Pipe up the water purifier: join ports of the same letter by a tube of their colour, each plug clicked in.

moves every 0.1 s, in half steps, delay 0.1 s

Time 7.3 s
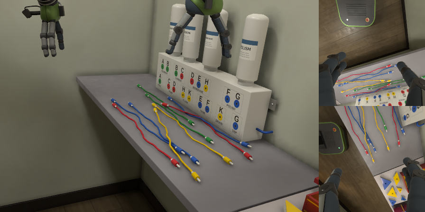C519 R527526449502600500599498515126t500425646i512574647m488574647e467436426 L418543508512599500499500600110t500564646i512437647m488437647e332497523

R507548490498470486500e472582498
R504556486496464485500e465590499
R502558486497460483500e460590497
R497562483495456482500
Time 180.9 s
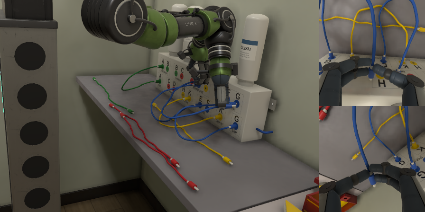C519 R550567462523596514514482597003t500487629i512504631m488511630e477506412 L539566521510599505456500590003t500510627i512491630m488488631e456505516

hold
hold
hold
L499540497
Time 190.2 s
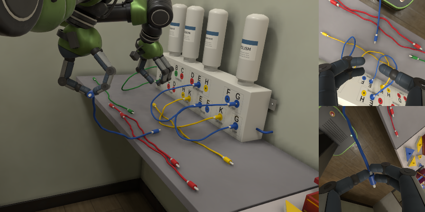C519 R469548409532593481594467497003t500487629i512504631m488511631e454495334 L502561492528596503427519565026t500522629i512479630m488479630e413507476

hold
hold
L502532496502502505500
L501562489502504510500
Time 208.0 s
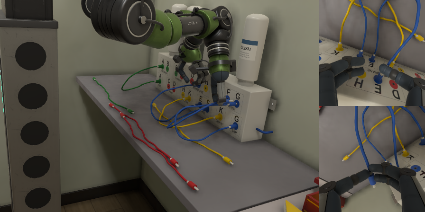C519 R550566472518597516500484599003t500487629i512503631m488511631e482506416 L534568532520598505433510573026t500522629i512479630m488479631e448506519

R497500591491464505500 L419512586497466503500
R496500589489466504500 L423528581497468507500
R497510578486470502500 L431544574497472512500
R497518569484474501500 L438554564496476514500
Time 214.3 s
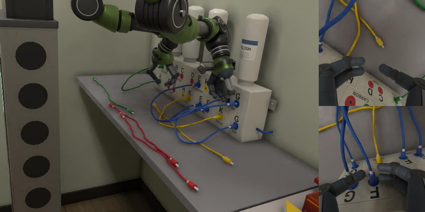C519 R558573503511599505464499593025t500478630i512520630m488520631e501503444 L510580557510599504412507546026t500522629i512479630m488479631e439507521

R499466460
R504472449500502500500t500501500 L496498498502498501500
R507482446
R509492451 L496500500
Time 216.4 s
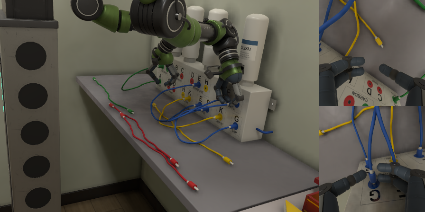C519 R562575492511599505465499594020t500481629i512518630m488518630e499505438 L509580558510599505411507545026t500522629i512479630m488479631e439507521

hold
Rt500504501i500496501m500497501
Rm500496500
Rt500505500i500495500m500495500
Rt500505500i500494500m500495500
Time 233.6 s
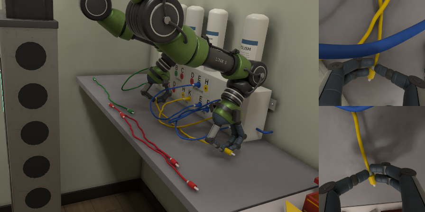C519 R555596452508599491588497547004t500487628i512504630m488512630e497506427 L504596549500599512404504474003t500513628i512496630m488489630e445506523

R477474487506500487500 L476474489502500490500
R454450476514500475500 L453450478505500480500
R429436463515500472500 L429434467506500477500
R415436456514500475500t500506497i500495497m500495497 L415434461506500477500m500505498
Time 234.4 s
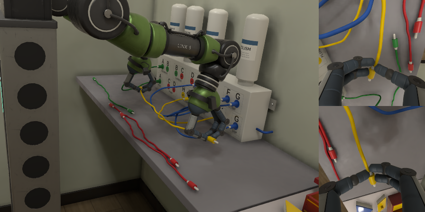C519 R539584443525597500586478546003t500488628i512504630m488511630e467504411 L488584540515597517405520474003t500513628i512497630m488489630e415504514

R407480453498500504500 L406480455t500496498i500504498m500504498
R418484458497500505500 L416482459499500502500
R436488466i500495497m500495498 L435488468
R455492477498500504500 L454492476t500495498
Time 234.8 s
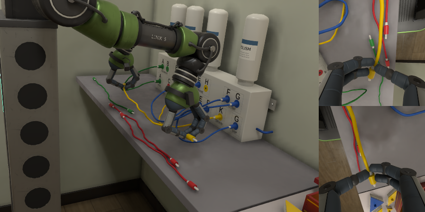C519 R523580435524597499586479546004t500487628i512504631m488512630e454498402 L472580533516597517405520474003t500513628i512496630m488489630e398499513

R475496486 L475496488499500502500
hold
R498500499499500502500
R500500500
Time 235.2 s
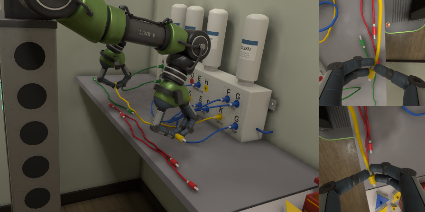C519 R517579432523597498587480546004t500487629i512504631m488511631e449496400 L466579530516597517405520474003t500513628i512496630m488489630e393496514

hold
hold
hold
hold
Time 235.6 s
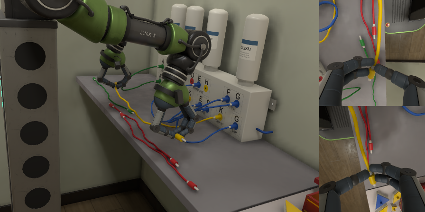C519 R517579432522597498587481546004t500487629i512504631m488511631e449496400 L466579530515597517405519474003t500513628i512496630m488489630e393496514

L501500498
hold
hold
hold
R512476517503490495500 L515476516501514494500
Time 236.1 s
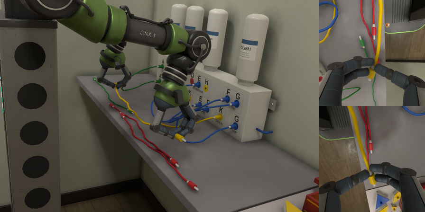C519 R517579432522597498587481546004t500487629i512504631m488511631e449496400 L466579529515597517405519474003t500513628i512496630m488489630e393496514

R522452534503478488500 L527452532502528490500
R530442549505470485500 L539444544503540488500
R530450554504466486500 L546452548502544492500
R531466561505464489500 L552470550501546498500
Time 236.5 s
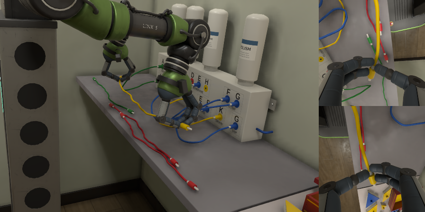C519 R521572438528596503579475555004t500487629i512504631m488511631e451496396 L471572534523596514404524489003t500513628i512496630m488489630e393496511

R530480564504464491500 L558482551501548503500
R529490566504464491500 L561494550501548507500
R525494569504464491500 L564498547503548508500
R521496569503464493500 L568498544504548511500
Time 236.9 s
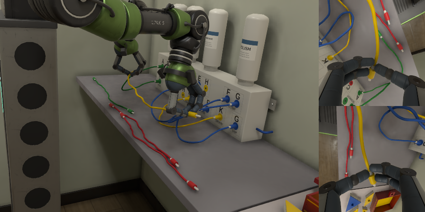C519 R526569449532594511565470570004t500487629i512504631m488511631e459498394 L480569543524597508404523516003t500513628i512496631m488489630e401499508

R519496568503464493500 L567498542505546513500
R515496568505464494500 L568500538508546517500
R512494569504466495500 L570502535509544518500
R507496570502466496500 L573508532510544516500
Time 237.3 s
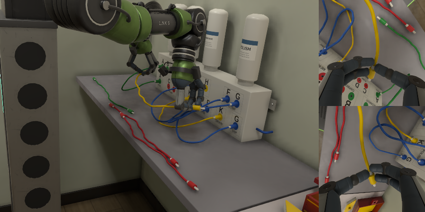C519 R529568459533593519550466580004t500487629i512504631m488511631e466500395 L490569549519598505409516539003t500513628i512496631m488489630e414504512

R506496573502466496500 L576518531509544513500
R503496574499466497500 L579538530508546510500
R502494576499466497500 L581558529507546508500
R499494574502468496500 L579576525506544505500t500494497i500505497m500505498
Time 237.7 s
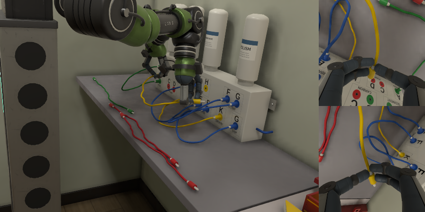C519 R530568471530592526533465588004t500487629i512504631m488511631e473503399 L503572554512599506421506561003t500513628i512496631m488489630e427506517

R497496569503470497500 L575586524507540503500t500493496i500506496m500506497
R494496557503476497500 L564584519505532503500t500492496i500507496m500507497
R495496544503482497500 L549572514504524502500t500490494i500508495m500508496
R495498524503488499500 L532554508t500489493i500509494m500509495
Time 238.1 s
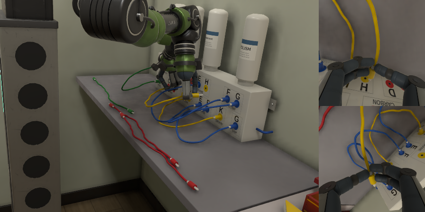C519 R530567484526591532516463592003t500487629i512504631m488511631e479505405 L517588559510599506439501579003t500513628i512496630m488489630e440507521

R497498512 L517534506501508498500t500488493i500510494m500510495
R498498504 L507518503
Lt500492496i500507496m500507497
Lt500495498i500505498m500504498
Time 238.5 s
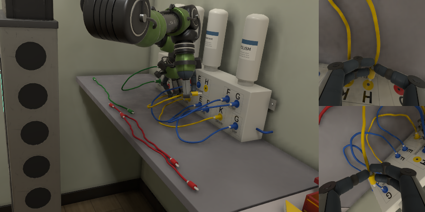C519 R529567487525591534512462592003t500487629i512504631m488511631e480505406 L520594560510599506443501582002t500512628i512496630m488489630e446506522

hold
R498500499
Li500505497
hold
hold
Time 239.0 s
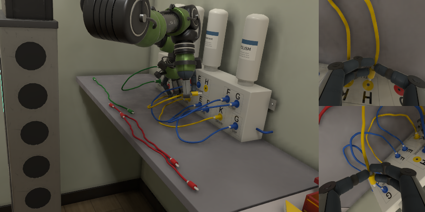C519 R529567487525591534512462592003t500487629i512504631m488511631e480505406 L520594560511599506443501582003t500513629i512496631m488489631e446506522

R496498498
L496498498
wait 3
L505496503
L513496506499502502500
L518496508
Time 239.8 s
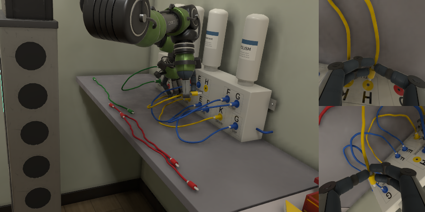C519 R529567487525591534512462592003t500487629i512504631m488511631e480505406 L520594560511599506443501582003t500513629i512496631m488489631e446506522

L518498508
L515502507
L513504506
L510502507
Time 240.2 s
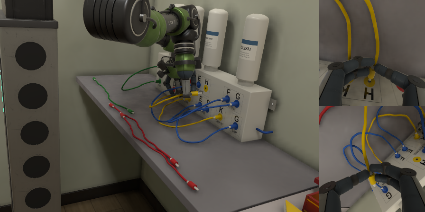C519 R529567487525591534512462592003t500487629i512504631m488511631e480505406 L523593562510599506444501583003t500513629i512497631m488489631e450506523

L510500507
L513500506
L518500508
L524496511
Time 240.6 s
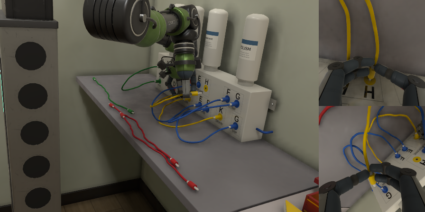C519 R529567487525591534512462592003t500487629i512504631m488511631e480505406 L525594563510599506444501583003t500513629i512497631m488489631e452505524

L527494513t500493496i500506496m500506497
L527494513t500492495i500507496m500507497
L529494513t500490494i500508495m500508496
L524494511503504499500t500489493i500509494m500509495
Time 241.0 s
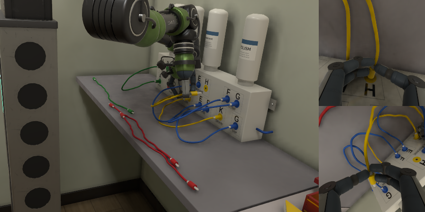C519 R529567486525591534512462592003t500487629i512504631m488511631e480505406 L527594564509599506443501582003t500513629i512497631m488489631e456504525

L522494510503508499500t500488493i500510494m500510495
Lt500488492m500510494
L518496508
L512496503499498497500m500510494
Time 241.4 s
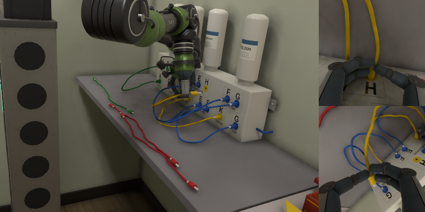C519 R528566486525591534512462592003t500487629i512504631m488511631e480505406 L527594565509599506445500584002t500512628i512497630m488489631e456504525

L501496498500494496500
L497496497
L494498495
L494498495
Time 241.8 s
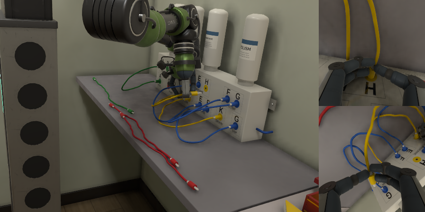C519 R529567487525591534512462592003t500487629i512504631m488511631e480505406 L527594564510599506444501583002t500512628i512497630m488489631e455505525

hold
Lt500492496i500507496m500507496
Lt500493497i500506497m500506497
Lt500492496i500507496m500507496
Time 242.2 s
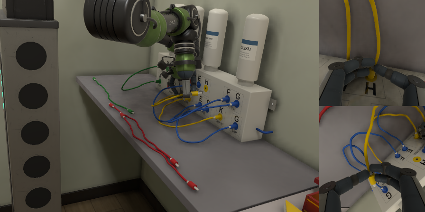C519 R529567487525591534512462592003t500487629i512504631m488511631e480505406 L527594564511599506444501583002t500512628i512497630m488489631e454505525

Lt500490494i500508495m500508495
Lt500492495i500505496m500507496
L495498496t500499498i500496498m500500498
L495494496t500507501i500486500m500492500
L494488495t500510501i500483500m500490500
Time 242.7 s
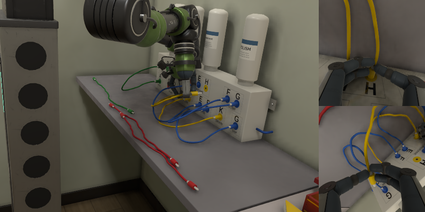C519 R529567487525591534512462592003t500487629i512504631m488511631e480505406 L527594564511599506444501583003t500512628i512496630m488489631e454505525

R498500499498500499500 L489478495t500510502i500485501m500490501
R499500506498498499500 L485468493500498500500t500505501i500491500
R502500519496492500500 L473460487498494499500i500497500m500498500
R506502536495486502500 L456456480496488498500
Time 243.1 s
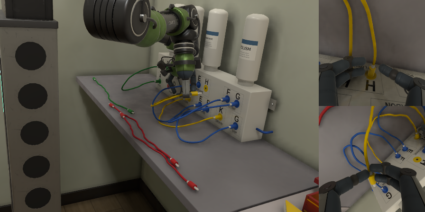C519 R529567487525591533512463592003t500487629i512504631m488511631e480505407 L526591563510599506443501582026t500522630i512480631m488479631e451505524

R509504557491480505500 L437458473495480497500
R510506578489474506500 L420462468491474496500
R514506594484468506500 L408470462489468495500
R518506605482464505500 L399480460490464493500
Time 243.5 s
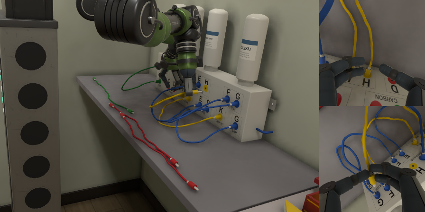C519 R530568495520593532503467594003t500487629i512504631m488511631e484506415 L517584559512599505436504577026t500522630i512479630m488479631e441507521

R518508610480462504500 L398486457490462493500
R518508610477462502500 L398490457490462493500
R515508602473466501500t500507496i500494496m500494497 L406490461490466493500
R513510590471470500500t500508496i500493496 L417492466492470494500
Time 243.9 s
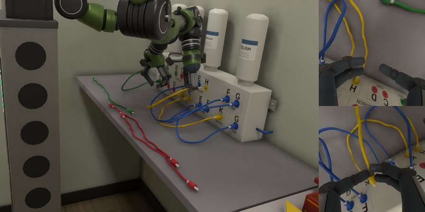C519 R533570513512596524483478596003t500487629i512504631m488511631e492506436 L501581552515599502422511561026t500522630i512479630m488479631e425506517

R513514572475476497500t500509495i500492495m500492496 L434494472494476495500
R511516553478482496500t500510493i500491494m500491495 L451496477495482496500
R508518535482488496500t500511493i500490494m500490495 L468496483
R507516519486494496500i500491494m500491495 L483498490498494499500
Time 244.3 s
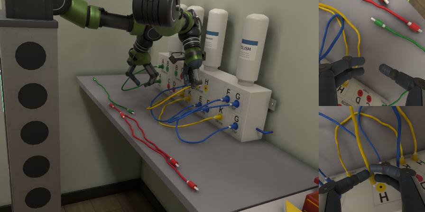C519 R535572526510599511469493595003t500488628i512503631m488511631e498500456 L489580547519598500414516548026t500522630i512479630m488479631e414504513

R503512508t500506497i500494497m500494497
Rt500505498i500495498m500496498
hold
Ri500495497
